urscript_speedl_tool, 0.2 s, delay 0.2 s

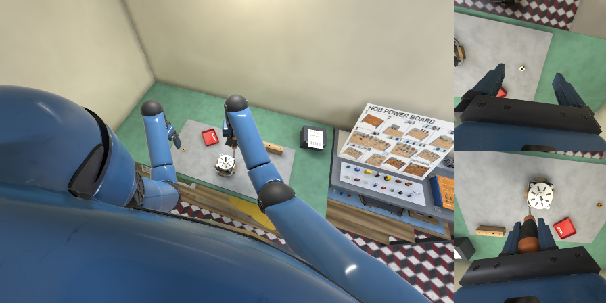R 30 684 435, 1 100 0, -100 1 6, 30. L -277 748 473, 0 100 0, -94 0 33, 94. Base. Head 25 60. Camera 912, 0 87 49, 100 0 0

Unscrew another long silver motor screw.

speedl(in_tool([-0.006, 0.001, 0.003, 0.00, 0.00, 2.19]), a=5) # right
rq_move(189) # right
speedl(in_tool([0.000, 0.000, 0.000, 0.00, 0.00, 0.00]), a=5) # left
rq_move(0) # left
set_base([0.000, 0.000, 0.00])
set_head([0.00, 0.00])
